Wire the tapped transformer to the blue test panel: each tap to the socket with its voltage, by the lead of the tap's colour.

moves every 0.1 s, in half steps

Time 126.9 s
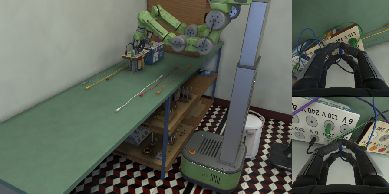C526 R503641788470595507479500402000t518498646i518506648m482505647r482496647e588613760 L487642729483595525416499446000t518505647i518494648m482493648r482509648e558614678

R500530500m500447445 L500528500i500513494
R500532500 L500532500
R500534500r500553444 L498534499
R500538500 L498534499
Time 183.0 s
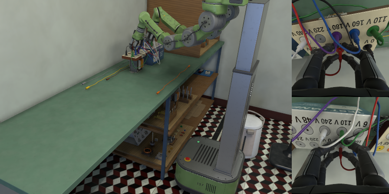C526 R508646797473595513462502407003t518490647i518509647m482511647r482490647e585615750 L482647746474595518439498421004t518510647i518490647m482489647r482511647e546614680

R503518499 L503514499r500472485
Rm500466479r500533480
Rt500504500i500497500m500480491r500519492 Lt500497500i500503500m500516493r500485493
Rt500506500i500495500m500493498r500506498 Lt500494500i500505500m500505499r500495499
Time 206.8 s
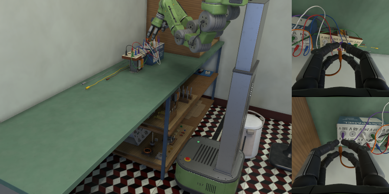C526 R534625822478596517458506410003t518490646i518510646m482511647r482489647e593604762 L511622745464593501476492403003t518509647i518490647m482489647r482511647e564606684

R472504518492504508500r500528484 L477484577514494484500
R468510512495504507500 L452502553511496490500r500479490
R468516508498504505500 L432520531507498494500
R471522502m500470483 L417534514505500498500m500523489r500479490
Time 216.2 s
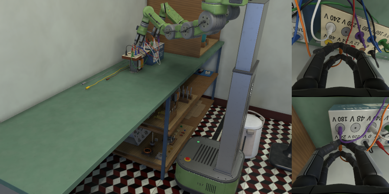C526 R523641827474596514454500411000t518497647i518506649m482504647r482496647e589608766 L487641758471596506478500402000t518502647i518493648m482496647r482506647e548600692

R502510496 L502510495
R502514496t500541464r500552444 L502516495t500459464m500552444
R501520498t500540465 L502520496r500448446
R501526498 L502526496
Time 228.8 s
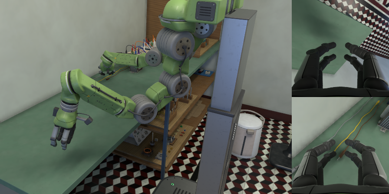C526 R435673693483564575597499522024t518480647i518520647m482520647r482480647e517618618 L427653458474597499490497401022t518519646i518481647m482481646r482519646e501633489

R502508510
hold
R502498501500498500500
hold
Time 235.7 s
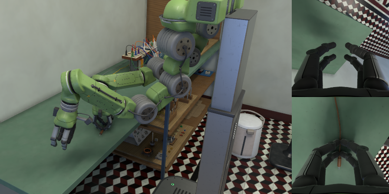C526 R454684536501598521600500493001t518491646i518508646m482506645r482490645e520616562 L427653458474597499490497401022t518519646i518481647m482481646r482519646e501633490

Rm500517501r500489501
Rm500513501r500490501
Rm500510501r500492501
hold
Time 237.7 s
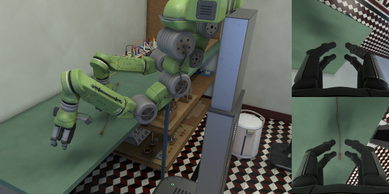C526 R455661544501598521600500493022t518481646i518519647m482520646r482481646e522608566 L427653458474597499490497401022t518519646i518481647m482481646r482519646e501633490

hold
R505484533511498505500 L492488518483510495500
R507466564522494510500 L482478536464522486500
R508458580526492511500 L475472546455526484500
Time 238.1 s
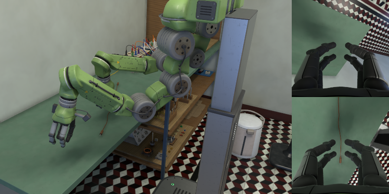C526 R455658550498596528600504495022t518481646i518519647m482520646r482481646e525607568 L425651461478597490483486403022t518519646i518481647m482481646r482519646e499631493

R510458581526492511500 L475470546455526484500
R511460579527494512500 L480474541457526483500
R512460577528494510500 L485476535458528481500
R517460575529494509500 L497478523464530477500
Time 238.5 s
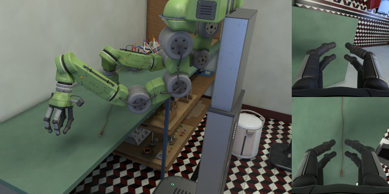C526 R456650567488589544599513501022t518481646i518519647m482520646r482481646e532607573 L421646468486592463462460417022t518519646i518481647m482481646r482519646e496627501

R523460576530496507500 L507478514468530473500
R530460575531498503500 L516478507470530469500
R535462575532498501500 L523480503471530467500
R538462572533498499500e532516516 L523482502471530467500
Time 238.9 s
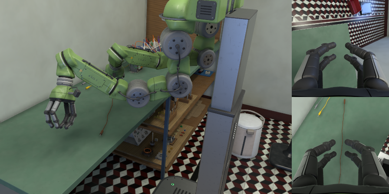C526 R461642582484578561599515507022t518481646i518519647m482520646r482481646e540606577 L423642469494584445436455438022t518519646i518481647m482481646r482519646e496623505

R539464570533500499500 L524482500471530467500
R539464570533500499500e530528516 L523482502473530466500
R538464567531500499500e531532518 L525484502473530466500
R536470562527500499500e528536517 L527484503473530468500e530488511
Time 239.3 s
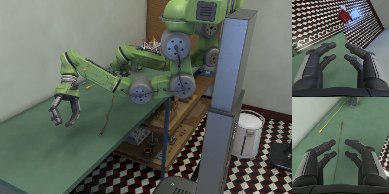C526 R469634597484563576599512511022t518481646i518519647m482520646r482481646e548612581 L428638469499572430415463463022t518519646i518481647m482481646r482519646e500621508

R530474555521500498500e524528515 L525484502475526472500
R522484534512500499500e515518511 L517488501486514483500
R510494513
L502498501500500500500
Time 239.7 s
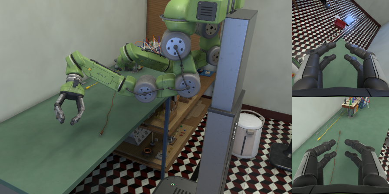C526 R473630605484556582599511513022t518481646i518519647m482520646r482481646e551616583 L431636469500563423407472477022t518519646i518481647m482481646r482519646e504620509

hold
hold
hold
hold
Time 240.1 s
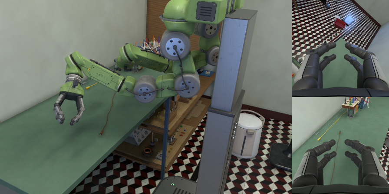C526 R473630604484555582599510512022t518481646i518519647m482520646r482481646e551616583 L431636469499564423407472477022t518519646i518481647m482481646r482519646e504620509

L505498504
L504498506
L503498503
hold
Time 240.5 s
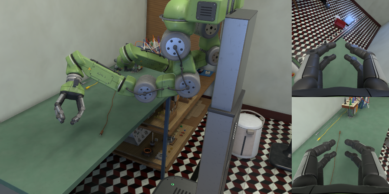C526 R473630604484555582599510512022t518481646i518519647m482520646r482481646e551616583 L431636470499564423407472477022t518519646i518481647m482481646r482519646e504619509

hold
B500498500
B501490499
B501475498
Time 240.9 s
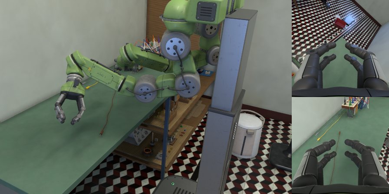C526 R473630606484555582599510512022t518481646i518519647m482520646r482481646e552616585 L431636471499564423407472477022t518519646i518481647m482481646r482519646e505619510

B502459497
B502447496
B503443496
B502446496
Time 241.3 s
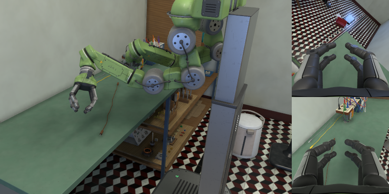C526 R484630629485556582599511511022t518481646i518519647m482520646r482481646e561616603 L441635495498563423407471479022t518519646i518481647m482481646r482519646e513619529

B502456497
B501471497
B501488499
hold
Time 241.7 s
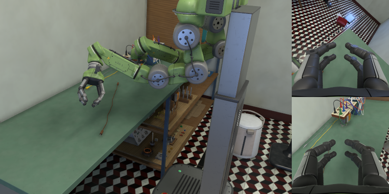C526 R489630639485556582599511511022t518481646i518519647m482520646r482481646e566616615 L445635505498563423406472479022t518519646i518481647m482481646r482519646e518620542

hold
hold
hold
hold
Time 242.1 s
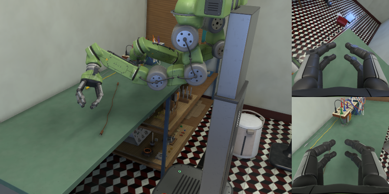C526 R488630637485555582599510511022t518481646i518519647m482520646r482481646e566616615 L444636503498564423406472479022t518519646i518481647m482481646r482519646e518619541

hold
hold
hold
hold
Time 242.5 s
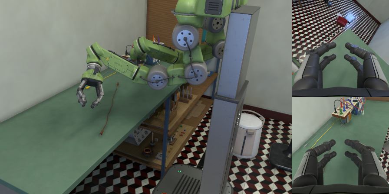C526 R488630637485555582599510511022t518481646i518519647m482520646r482481646e566616615 L444636504498564423406472479022t518519646i518481647m482481646r482519646e518619542

hold
R504502502 L504502502
R504514502e500516500 L504512502e500516500
R504530502e500532500 L504528502e500532500
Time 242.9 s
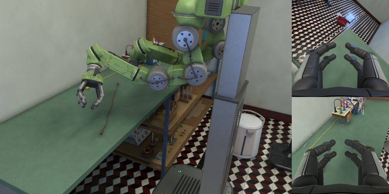C526 R488633637485555582599510511022t518481646i518519647m482520646r482481646e566617615 L444638504498564423406472479022t518519646i518481647m482481646r482519646e518621542

R502546501e500544500 L502544501e500544500
R502552501e500548500 L502552501e500548500
R502552501e500550500 L502552501e500550500
R502546501e500548500 L502546501e500548500
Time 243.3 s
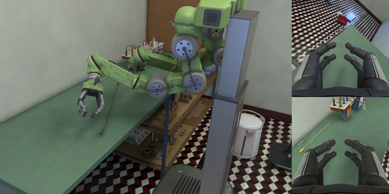C526 R488644637485555582599510511022t518481646i518519647m482520646r482481646e566627615 L444649504498564423406472479022t518519646i518481647m482481646r482519646e518630542

R504542502e500546500 L504542502e500544500
R504540502e500544500 L504540500e500544500
R504542502e500544500 L504542500e498544499
R502536501e498540499 L502534501e497540501
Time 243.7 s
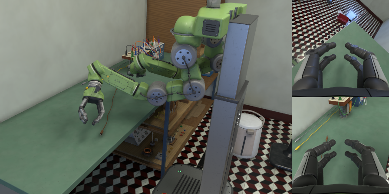C526 R488653638485555582599510511022t518481646i518519647m482520646r482481646e566636615 L444658503498564423406472479022t518519646i518481647m482481646r482519646e518640542

R502522501e496530498 L502522501e496530500
L502506501
hold
hold
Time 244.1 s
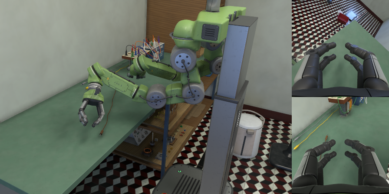C526 R488654638485555582599510511022t518481646i518519647m482520646r482481646e566640615 L444660503498564423406472479022t518519646i518481647m482481646r482519646e518644542

hold
hold
R465514530508504497500 L509494510495508491500
R429528562517508497500 L517490521488518484500
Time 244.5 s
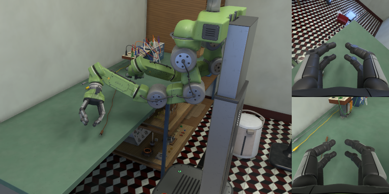C526 R483656641488552584599509509022t518481646i518519647m482519646r482481646e564641615 L445659505497562422405475483022t518519646i518481647m482481646r482519646e518643542

R411538577520510494500e452512499 L519494526486522478500e523512508
R414542576520510494500 L518502523486522478500
R416548572522510495500 L517512521486522478500
R419552569522510495500 L517522521485522480500
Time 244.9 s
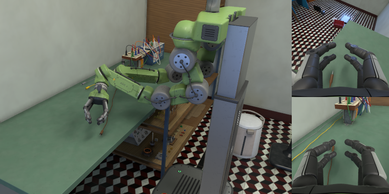C526 R466665657498539592600503501022t518481646i518519647m482519646r482481646e545641615 L448660509493554416401489502022t518519646i518481647m482481646r482519646e524646543

R425558565519508496500 L517530521485520480500
R433552558517506497500 L516532518488516482500
R460534535510502498500 L512522512492510488500
R487512514 L507508505497504497500
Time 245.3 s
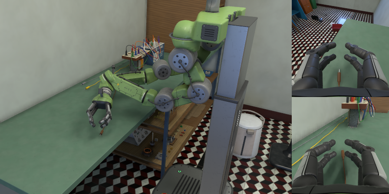C526 R454674667504529596600499496022t518481646i518519647m482519646r482481646e527638617 L450665512489548413401501512022t518519646i518481647m482481646r482519646e529648543

Re505518502 Le500500500
hold
hold
R506514511500498500500
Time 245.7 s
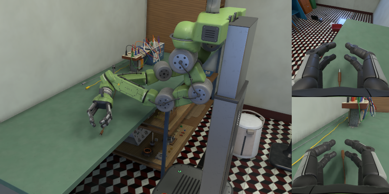C526 R455674667503529596600500497022t518481646i518519647m482519646r482481646e528640617 L450665512489549413401500512022t518519646i518481647m482481646r482519646e529648543

R512530518
R515536520500498500500
R513528515
R509524509
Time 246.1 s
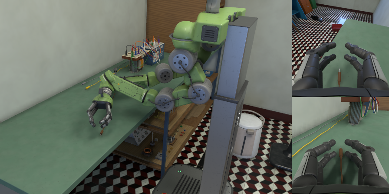C526 R457681671502529596600500498022t518481646i518519647m482519646r482481646e530644619 L450665512489549413401500512022t518519646i518481647m482481646r482519646e529648543

R505518504
R502510501
hold
R504506502m500499500 L502498501
Rt500502500i500497500m500497500r500502500
Rt500504500i500495500m500495500r500504500
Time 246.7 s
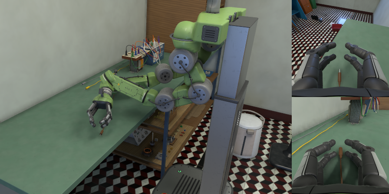C526 R457682671502529596600500498022t518481646i518519647m482520646r482481646e530644619 L450665512489549413401500512022t518519646i518481647m482481646r482519646e529648543

hold
Rt500504500i500495500m500495500r500505500
Rt500504500i500495500m500494499r500505500
Rt500504500i500495500m500493499r500505500
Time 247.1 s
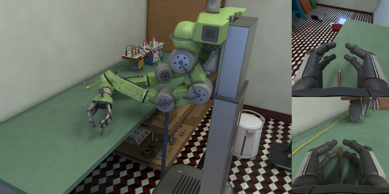C526 R457682671502529596600500498011t518486646i518513647m482519647r482484647e530644619 L450665512489549413401500512022t518519646i518481647m482481646r482519646e529648543

Rt500504500i500495500r500506499
Rt500504500i500495500m500493499r500506499
Rt500504501i500495500m500494500r500507500
Rt500504501i500495500m500494500
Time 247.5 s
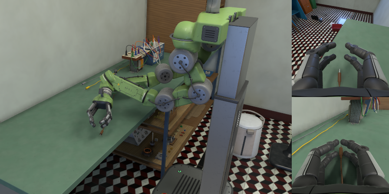C526 R457682671502529596600500498000t518491646i518507647m482515647r482486647e530644619 L450665512489549413401500512022t518519646i518481647m482481646r482519646e529648543

Rt500505500m500493499r500507499
Rm500492499r500508499
Rt500502499i500497499m500496498r500505498
Rt500500499i500499498
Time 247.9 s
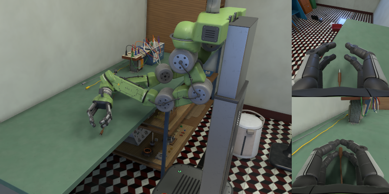C526 R457682671502529596600500498000t518493647i518506648m482513648r482488648e530644619 L450665512489549413401500512022t518519646i518481647m482481646r482519646e529648543

Rt500498499i500501499m500497498r500503498
Rt500498499i500503499
R506504501t500498500i500503500m500496499
R504492500499502502500
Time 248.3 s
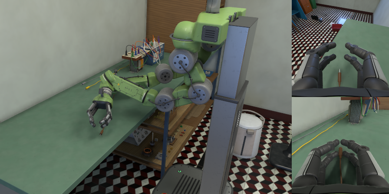C526 R457682671502529596600500498002t518491646i518509647m482512647r482487648e530644619 L450665512489549413401500512022t518519646i518481647m482481646r482519646e529648543

R504476500498506505500m500495499r500505498
R504466495494512513500
R504466491492518518500m500495499r500506498
R502470490490524522500m500494498
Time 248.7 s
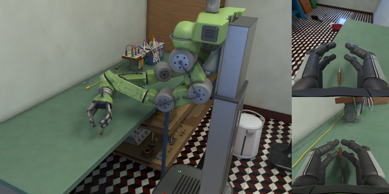C526 R457676669508534594599510488003t518490647i518509647m482512648r482488647e529642619 L450665512489549413401500512022t518519646i518481647m482481646r482519646e529648543

R502474490489526524500r500506498 L503500503498500499500
R504476491490528526500m500493498r500507498 L503512523487502499500
R507478490490528528500m500493497 L507522544477504497500
R504476491488528527500m500492497r500508497 L509528554475504498500
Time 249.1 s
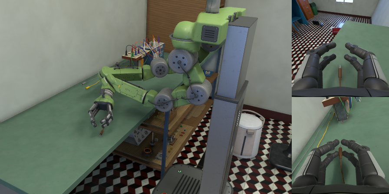C526 R458672667518543588591527468003t518490647i518509647m482512648r482488648e523635619 L451668518488539409401503514022t518519646i518481647m482481646r482519646e529649544

R505476489488528527500 L511526555479502502500
R505474489488528527500 L513526554484498506500
R505478489489526526500m500491497r500509497 L513524550490496509500
R504484495494516515500m500491496r500509496 L510516533
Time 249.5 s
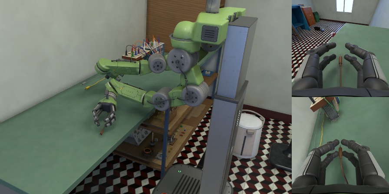C526 R458668665525553581578538451003t518490647i518509647m482512648r482488647e520629620 L453673527488530405401501513022t518519646i518481647m482481646r482519646e527650548

R505494498498506505500
Rm500490496r500510496
R503498499m500490496r500510496
hold
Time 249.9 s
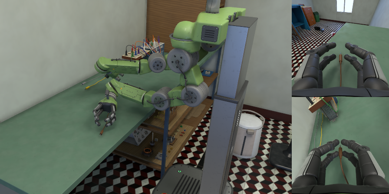C526 R458667664526554580576540449003t518490647i518509647m482512647r482488647e519629620 L453674529488529405401500512022t518519646i518481647m482481646r482519646e526650549

Rm500489496r500511496
Rm500489495
Rr500512495
Rm500488495 L502510496
L499532488500498500500
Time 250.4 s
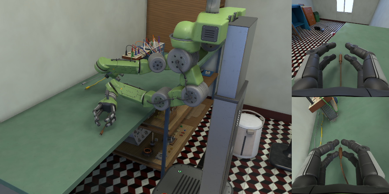C526 R458667664526554580576540449003t518490647i518509647m482511647r482488647e519628620 L453674529488529405401500512022t518519646i518481647m482481646r482519646e526650548

Rr500513495 L498544486
Rm500487495 L500540491
L502524496
hold
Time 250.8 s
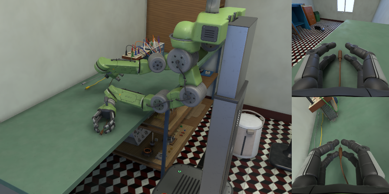C526 R458667664526554580576540449003t518490647i518509647m482511647r482489647e519628620 L452682527489529405401500511022t518519646i518481647m482480646r482518646e526654548

Rm500486494r500514494 Lm500501500r500501501
Lt500496500i500505500m500504500r500496500
hold
Rm500485494r500515494 L503506499t500496500i500505500m500505500
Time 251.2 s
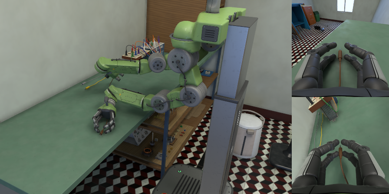C526 R458667664526554580576540449003t518490647i518509647m482511647r482489647e519628620 L452682527489529405401500512016t518516646i518484647m482481647r482518647e526654548

Lt500496500i500505500r500495500
Lt500496500i500505500m500506500r500495500
Rm500484493r500515493 Lt500496500i500505500m500506499r500495500
Rr500516493 Lt500496500i500505500m500507499r500494500
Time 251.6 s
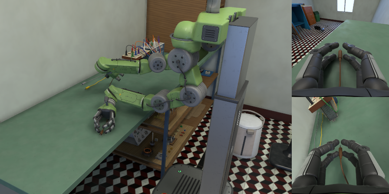C526 R459667664526554580576540449003t518490647i518509647m482511647r482489647e519628620 L452682527489529405401500512006t518512646i518489647m482481648r482516647e526654548

Lt500496500i500505500m500508499r500493499
L503506497t500496500i500505500r500493499
Rm500483493 Lt500496500m500507499r500492499
Rm500483492 Lt500496500m500508499r500493499
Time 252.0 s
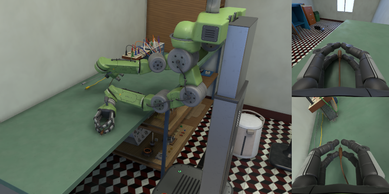C526 R458667664526554580576540449003t518490647i518509647m482511647r482489647e519628620 L452682527489529405401500512000t518508647i518494647m482485648r482511647e526654548

Rr500517493 Lr500498499
Rm500482492 Lt500502499i500497499m500506498
Rr500517492 Lt500503500m500507498
Lm500508497r500498498
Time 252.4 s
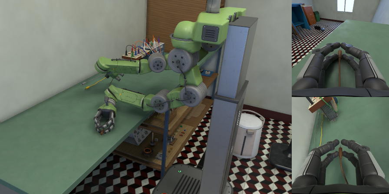C526 R459667664526554580576540449003t518490647i518509647m482511647r482489647e519628620 L452682527489529405401500512000t518508646i518492647m482486648r482511647e526654548

Rm500482492r500518492 Lr500497498
R513496501499500508500m500481492 L502498501502500501500m500509497
R536490503496502520500 L500484504503500503500m500510497r500496499
R557484505491504529500 L499470517508502506500m500510497
